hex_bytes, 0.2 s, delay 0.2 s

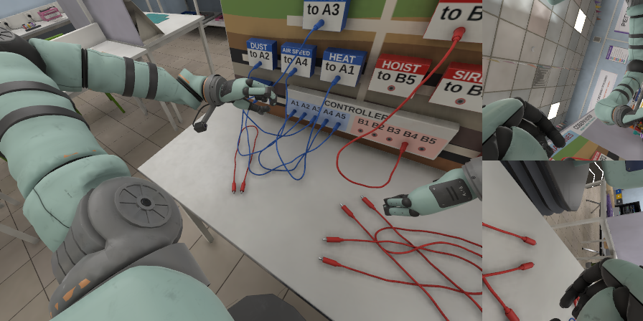R 237 395 197, -14 87 48, -96 0 -29, 7, tips 15 26 90, 15 54 91, 5 36 62. L 27 252 352, 85 51 -14, -39 79 48, 7, tips 15 -26 90, 15 -54 91, 6 -37 63. Base. Head 49 41. Camera 514, -12 75 65, 99 16 0

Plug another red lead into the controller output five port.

8037FE7FE800800800EB18008008008008008008008008008017FC803800800800E8D8008008008008008008008008008097928C7800800
